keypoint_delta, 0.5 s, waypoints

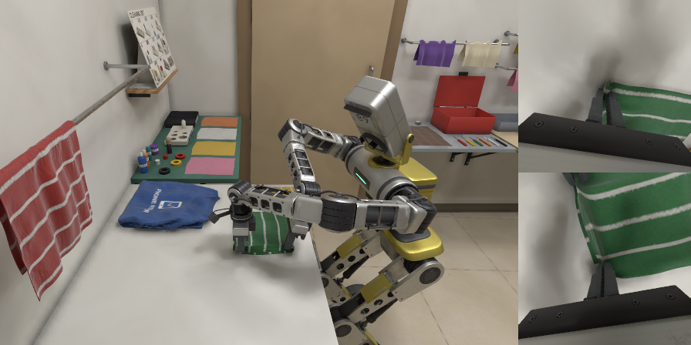R 108 725 842, -24 97 0, -3 -1 100, 2. L -43 726 829, 0 100 2, -3 -2 100, 8. Base. Camera 1526, 1 48 88, 100 -2 0

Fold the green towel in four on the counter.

R500477513500500504500500495 L500477513499499496499499505 B500500500
